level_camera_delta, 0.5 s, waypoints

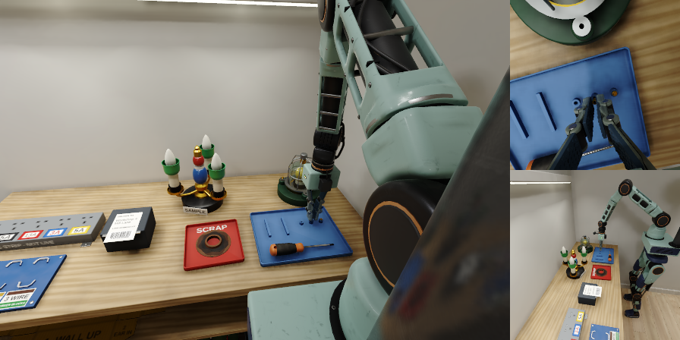R 206 534 615, 0 100 1, 99 0 15, 7. Base. Camera 580, 1 51 86, 100 -2 0

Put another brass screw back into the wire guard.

R500484500500500500493 B500500500
